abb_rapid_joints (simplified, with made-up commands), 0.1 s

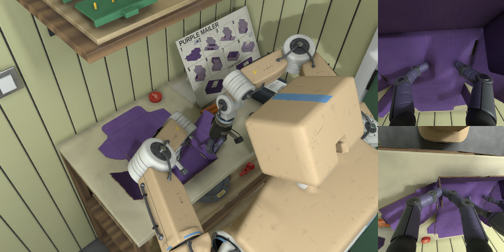R joints 110 20 -110 106 -63 8 86, 394 -125 83, 10 15 -98, -2 99 15, 0, tips 0 -4 144, 0 5 145. L joints 101 -13 -121 63 -62 10 80, 472 32 19, 21 1 -98, -1 100 1, 53, tips 0 36 146, 0 -33 146. Torso joints 482. Base. Camera -123 451 1053, 50 -45 -74, -67 -75 0
T_ROB_R: MoveAbsJ [109.9,19.6,-110.1,105.9,-63.2,8.0,86.2], v10, fine, tool0;
T_ROB_R: g_MoveTo 0.0;
T_ROB_R: Set_thumb [0.0,-3.7,144.1];
T_ROB_R: Set_index [0.0,4.8,145.1];
T_ROB_L: MoveAbsJ [100.5,-13.0,-120.7,63.3,-61.9,9.9,80.2], v10, fine, tool0;
T_ROB_L: g_MoveTo 52.6;
T_ROB_L: Set_thumb [0.0,36.1,146.1];
T_ROB_L: Set_index [0.0,-33.1,146.4];
Set_torso [482.5];
Set_base [0.0,0.0,0.0];

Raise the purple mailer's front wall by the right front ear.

T_ROB_R: MoveAbsJ [109.3,17.5,-111.1,97.0,-63.3,12.5,80.3], v400, fine, tool0;
T_ROB_R: g_MoveTo 0.4;
T_ROB_R: Set_thumb [0.0,26.4,124.1];
T_ROB_R: Set_index [0.0,-36.8,110.9];
T_ROB_L: MoveAbsJ [99.4,-14.7,-122.2,61.1,-62.4,10.5,79.6], v100, fine, tool0;
T_ROB_L: g_MoveTo 63.6;
T_ROB_L: Set_thumb [0.0,36.0,146.2];
T_ROB_L: Set_index [0.0,-44.1,149.4];
